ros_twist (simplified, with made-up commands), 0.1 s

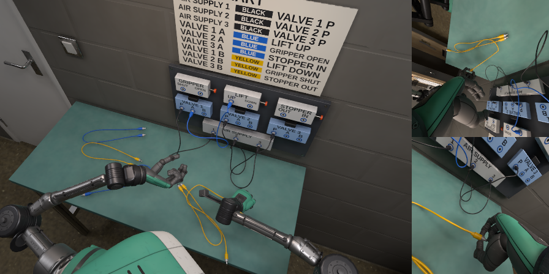R 497 -100 75, 2 -5 -100, 96 -27 4, 0, tips 18 35 106, 19 57 107, 7 44 64, -10 42 57, -22 41 51. L 498 123 269, 89 -46 3, 25 53 81, 29, tips 15 -25 124, 24 -69 125, 6 -68 125, -10 -40 66, -22 -39 60. Base. Camera 50 -138 1104, 56 20 -80, 34 -94 -1

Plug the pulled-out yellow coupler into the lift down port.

right_twist: {linear: {x: 0.009, y: -0.016, z: 0.227}, angular: {x: -0.43, y: -0.27, z: 0.34}}
right_gripper: {position: 0.000}
right_thumb: {thumb_x: 0.000, thumb_y: 0.000, thumb_z: 0.000}
right_index: {index_x: 0.000, index_y: 0.000, index_z: 0.000}
right_middle: {middle_x: 0.000, middle_y: 0.000, middle_z: 0.000}
right_ring: {ring_x: 0.000, ring_y: 0.000, ring_z: 0.000}
right_little: {little_x: 0.000, little_y: 0.000, little_z: 0.000}
left_twist: {linear: {x: -0.003, y: 0.003, z: 0.000}, angular: {x: 0.00, y: 0.00, z: 0.00}}
left_gripper: {position: 0.029}
left_thumb: {thumb_x: 0.000, thumb_y: 0.000, thumb_z: 0.000}
left_index: {index_x: 0.000, index_y: 0.000, index_z: 0.000}
left_middle: {middle_x: 0.000, middle_y: 0.000, middle_z: 0.000}
left_ring: {ring_x: 0.000, ring_y: 0.000, ring_z: 0.000}
left_little: {little_x: 0.000, little_y: 0.000, little_z: 0.000}
cmd_vel: {linear: {x: 0.000, y: 0.000}, angular: {z: 0.00}}
